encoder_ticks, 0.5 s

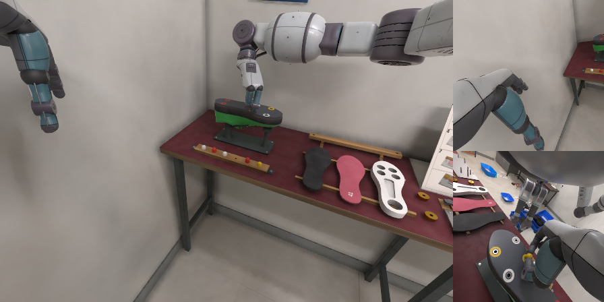R joints 78 39 -74 70 105 -105 -119, 675 -268 162, 0 0 -100, -88 48 0, 3, tips 25 40 133, 27 73 135, 9 56 78. L joints 34 31 -3 136 32 -115 26, 537 269 336, 0 0 -100, -100 0 0, 119, tips 21 13 152, 30 -130 154, 6 -130 154. Torso joints 554. Base. Camera 86 195 497, 69 -43 -58, -50 -86 4
2939,2492,1204,2842,3242,850,689,3,25,40,133,27,73,135,9,56,78,2432,2396,2017,3596,2414,739,2342,119,21,13,152,30,-130,154,6,-130,154,554,0,0,2048

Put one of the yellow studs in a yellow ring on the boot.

2925,2520,1221,2859,3271,920,799,0,26,45,131,27,69,133,9,56,78,2436,2395,2016,3598,2414,736,2343,119,21,13,152,30,-130,154,6,-130,154,553,0,0,2048
